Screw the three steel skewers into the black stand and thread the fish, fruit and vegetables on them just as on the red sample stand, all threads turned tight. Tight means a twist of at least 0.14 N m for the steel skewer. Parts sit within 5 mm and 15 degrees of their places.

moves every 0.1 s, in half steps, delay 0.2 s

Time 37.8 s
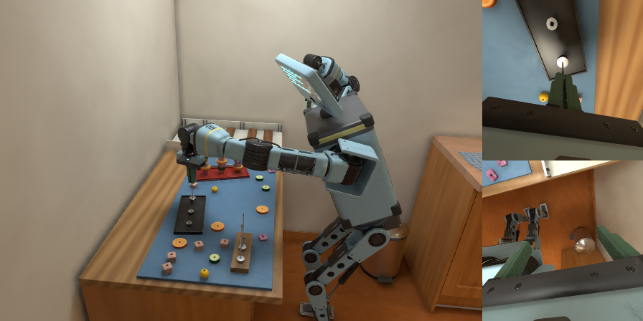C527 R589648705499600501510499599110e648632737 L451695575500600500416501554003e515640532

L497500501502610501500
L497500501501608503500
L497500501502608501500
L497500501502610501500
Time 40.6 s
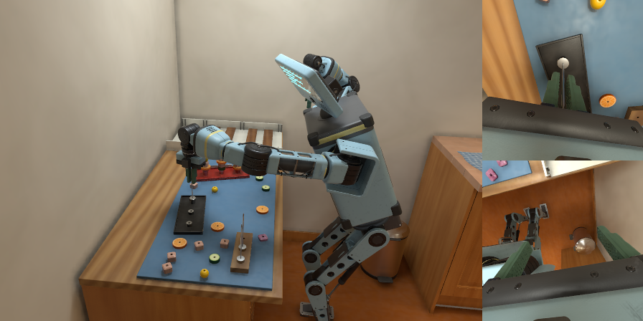C527 R589648705500600501510499599110e648632737 L451695575500600500597500477012e515644531

L500500500501398498500
L500500500501398498500
L500500500498398499500
L500500500498398499500
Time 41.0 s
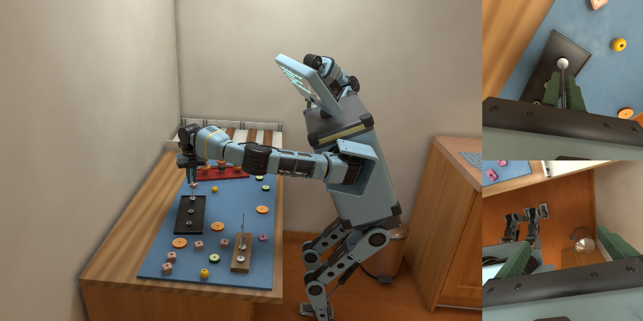C527 R589648705499600501510499599110e648632737 L451695575500600500590500543012e515643531

L502500501500398500500
L500500500500404500530
L498500499502436504500
L499500502503470509500e505488479
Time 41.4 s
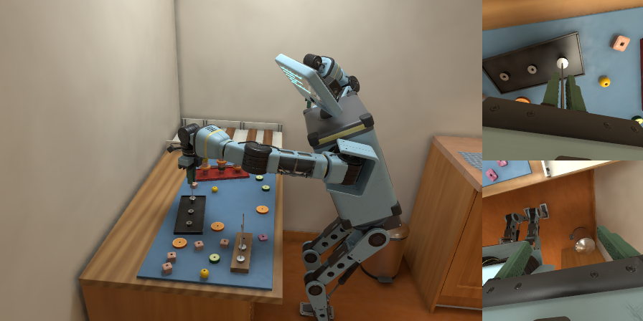C527 R589648705499600501510499599110e648632737 L451695575500600499527501596012e515643532

L500500500500482517500
L499498502500482522500
L497500501500478524500
L497498501499476526500
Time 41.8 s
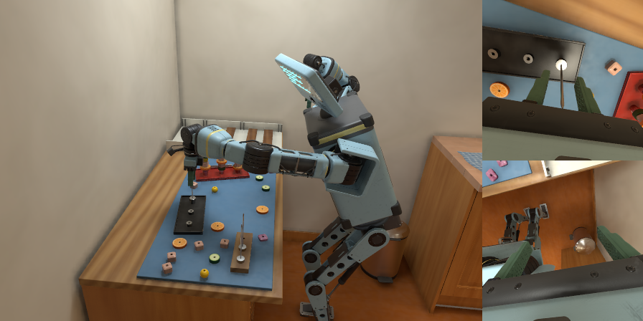C527 R589648705499600501511499599110e648632737 L451695575490600499500501600042e516640526

L498500499498478528500
L498498499497478529500
L498498499496476527500
L498498499495476525500
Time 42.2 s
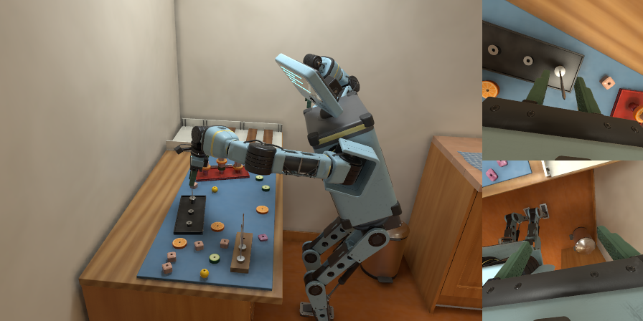C527 R589648705499600501510499599110e648632737 L450695575471595495484500599042e518637520

L498500496492476526500
L499506497490476525500
L499516497490476525500
L499526497487476525500
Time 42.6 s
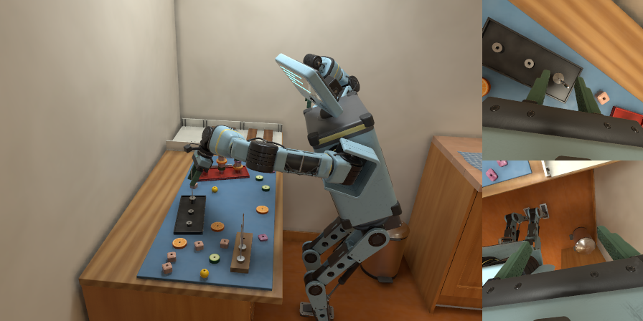C527 R589648705499600501510499599110e648632737 L449694575456588485468500595042e519635521

L501540498487478522500
L501552498488478521500e488520542
L501560498490482518500e486528544
L500556500493486514500e489530536
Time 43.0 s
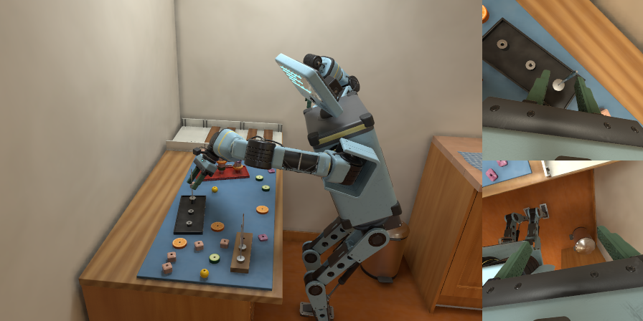C527 R589648705499600501510499599110e648632737 L450701574444576467450501587042e516638529

L500548500494492508500
L501540498
L501522498
hold
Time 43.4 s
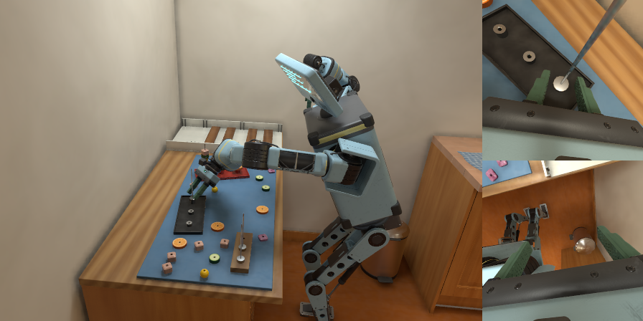C527 R589648705500600501511499599110e648631737 L450712574440568458443501582042e515642534

hold
L499500502
L496500502500500500460
L497500501500500500460
L500500500500500500464
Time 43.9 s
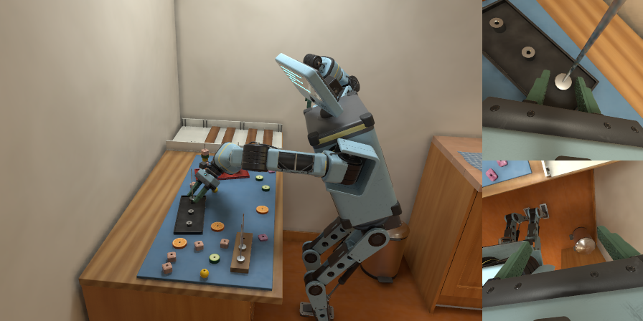C527 R589648705499600501511499599110e648631737 L449714574440568458443501582042e514644535

hold
L499500502500502500500
L499500502502512501500
L501500503502522501500
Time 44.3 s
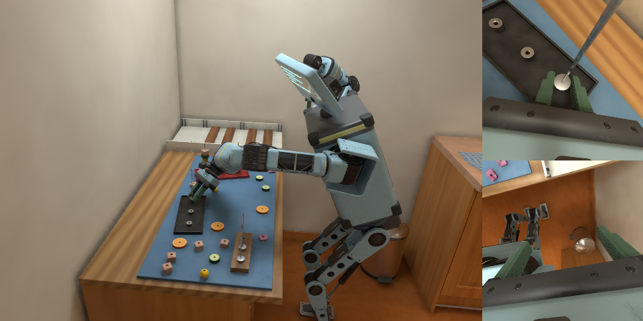C527 R589648705499600501510499599110e648631737 L449714574440568458443501582026e514644535

L499500502500530500500
L501500503500536500500
L501500503502538501500
L501498503502536501500
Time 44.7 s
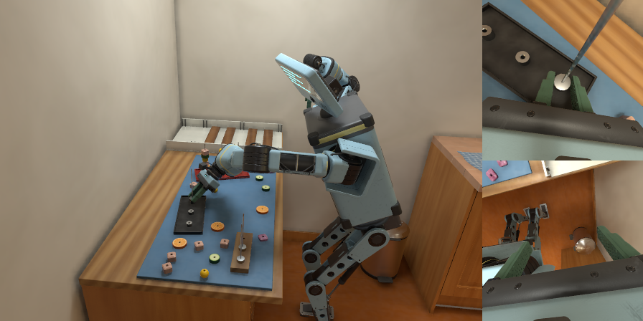C527 R589648705499600501510499599110e648631737 L449714574434568469459501591026e515643530

L501498503501532498500e511488464
L502498504501530498500
L502498504502528501500
L502498504502528501500
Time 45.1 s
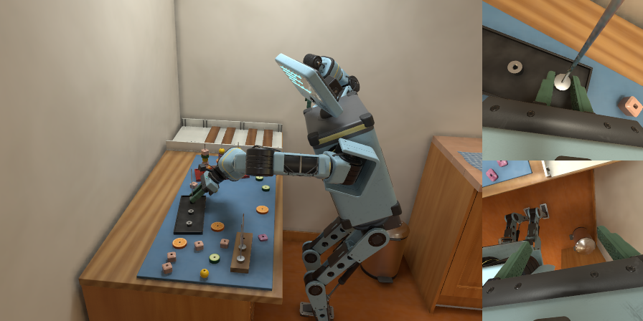C527 R589648705499600501511499599110e648632737 L449715575428568489486501599026e518641519

L503498502502524501500
L503498502500520500500
L503498502500512500500
hold
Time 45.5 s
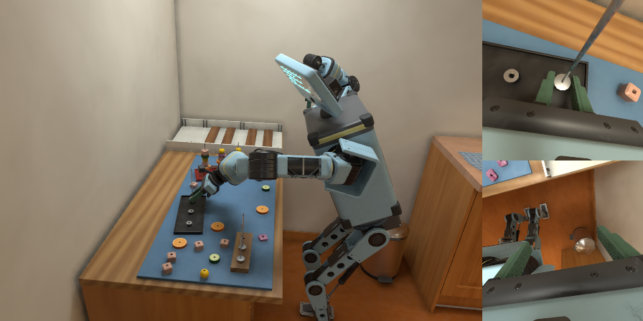C527 R589648705500600501511499599110e648632737 L449715575427568502503501600026e520641513

hold
L503498502501502498516
hold
hold
hold
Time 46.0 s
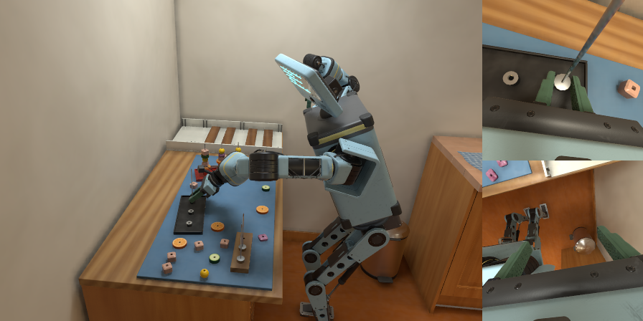C527 R589648705500600501511499599110e648632737 L449715575427568503505501600035e520641512

hold
L498500499
hold
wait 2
L514490497e504484498
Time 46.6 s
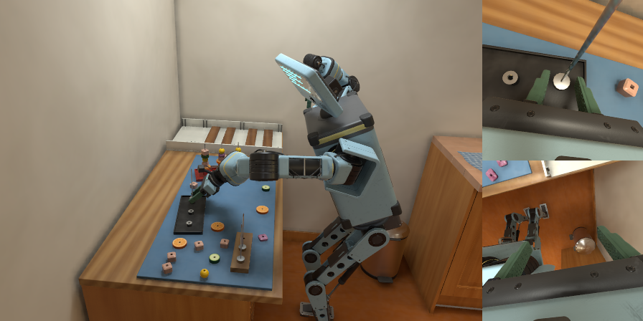C527 R589648705499600501511499599110e648632737 L449714575427569504506500600042e520641512

L533476494
L551458482499498494500
L564450464498496489500
L567446449500496483500
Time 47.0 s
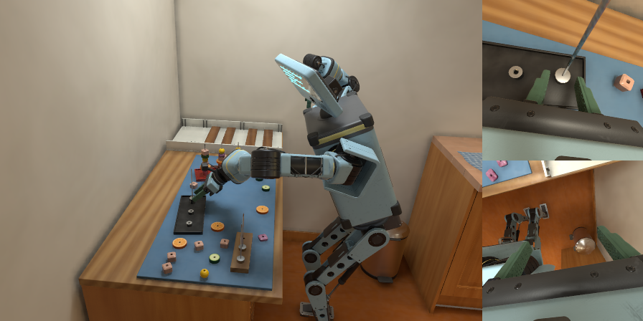C527 R589648705500600501510499599110e648632737 L456709573428570503505501600042e523636508

L567444439499496477500e552472429
L566444434497496476500e556478429
L567444432500494476500e561484430
L567444432500494476500e561502430
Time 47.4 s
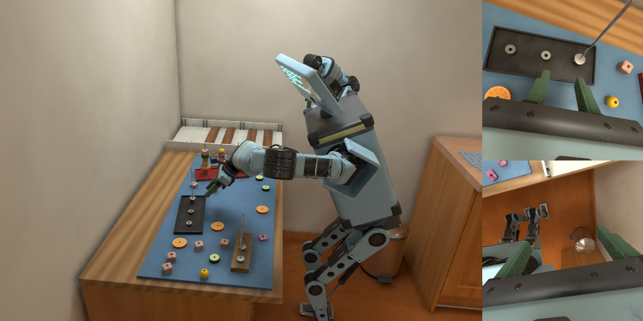C527 R589648705500600501511499599110e648632737 L468699563437578501502501600042e530630498

L567442432498496474500e561504437
L567444432498496474500e559510443
L566442434500494476500e555518448
L566446429500494476500e552526453
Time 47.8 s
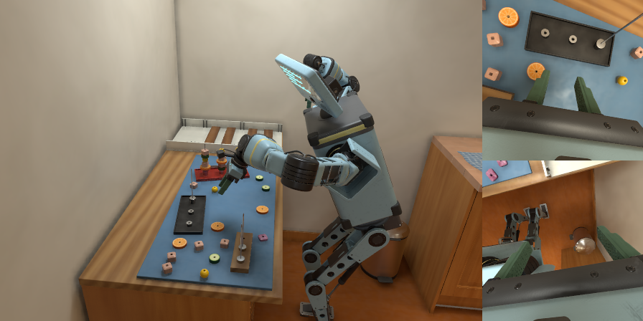C527 R589648705499600501510499599110e648632737 L483686548452588499499500600042e544629483

L562448424499494473500e552524456
L555460414501494471500e549532461
L548468407501494471500e546536466
L536480399501492471500
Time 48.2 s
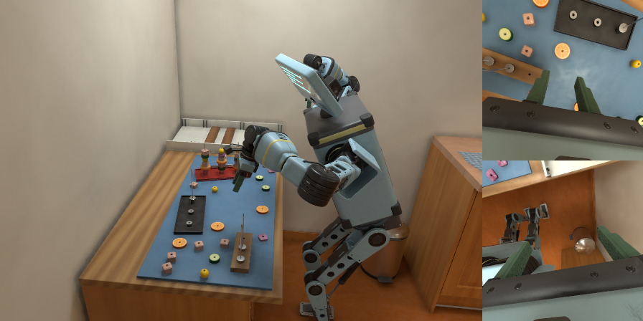C527 R589648705499600501510499599110e648632737 L498674531472596498494500600042e559636470

L524494395501494471500
L511506400501494474500
L501514408502494477500
L495516431501496484500
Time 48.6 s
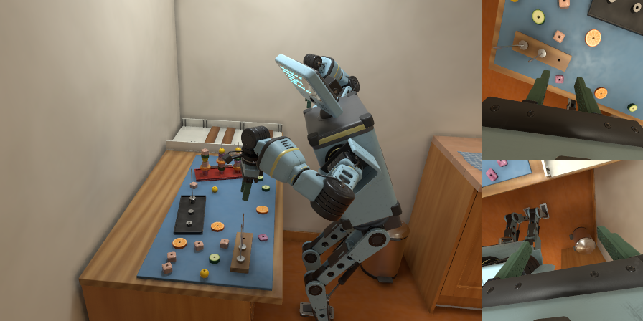C527 R589648705499600501510499599110e648632737 L504672509491600499490500599042e567643465

L495514455500498490500
L499508477
L500502493
L498500499500500500500
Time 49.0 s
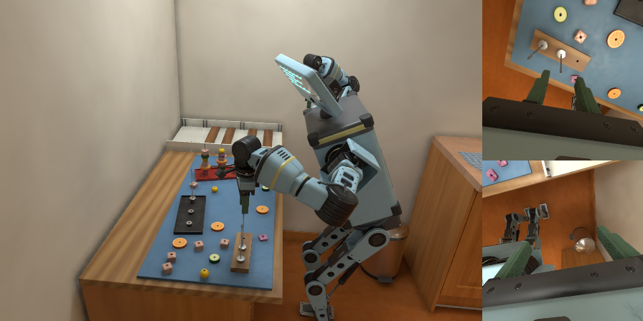C527 R589648705499600501510499599110e648632737 L504675498500600500488500599042e568645464

hold
L500500500
L500500500500498500480
L500502500500494500500
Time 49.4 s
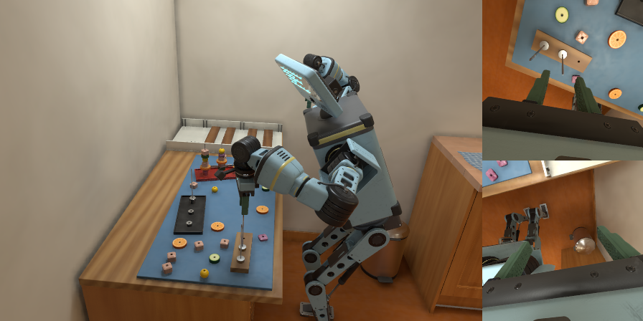C527 R589648705500600501510499599110e648632737 L504675498500600500488500599042e568645464

L500506500500488500500
L500508500500480500500
L500510500500476500500
L500512500500478500500
